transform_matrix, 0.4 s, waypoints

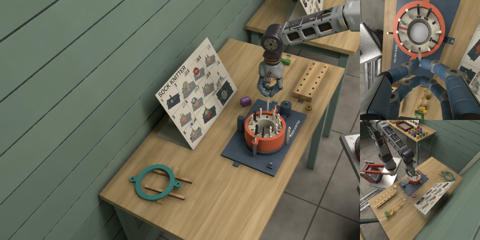R 696 -216 226, 0 0 -100, 93 -36 0, 0, tips 18 -7 145, 18 8 146, -18 5 145, -18 -5 145. Camera 1029 940 1335, 2 -69 -72, -99 8 -10
matrix: 0.364 0.931 0.004 0.696 0.931 -0.364 -0.004 -0.216 -0.002 0.005 -1.000 0.226; gripper: 0.000; thumb: 0.018 -0.007 0.145; index: 0.018 0.008 0.146; middle: -0.018 0.005 0.145; ring: -0.018 -0.005 0.145

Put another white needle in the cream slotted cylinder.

matrix: 0.364 0.931 0.009 0.697 0.931 -0.364 -0.008 -0.214 -0.004 0.011 -1.000 0.190; thumb: 0.018 0.015 0.133; index: 0.018 -0.024 0.125; middle: -0.018 -0.025 0.125; ring: -0.018 0.025 0.125
